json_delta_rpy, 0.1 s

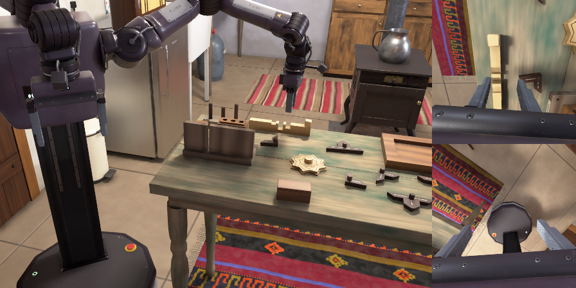R 443 28 284, 0 0 -100, 0 -100 0, 110. L 155 747 112, 0 -1 -100, 72 -70 1, 44. Base. Camera 1211 7 660, -80 35 -49, 40 92 1

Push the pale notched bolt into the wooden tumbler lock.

{"left": {"position": {"x": -1.0, "y": 7.1, "z": -5.6}, "rotation": {"roll": 0.0, "pitch": 0.1, "yaw": 1.6}}}
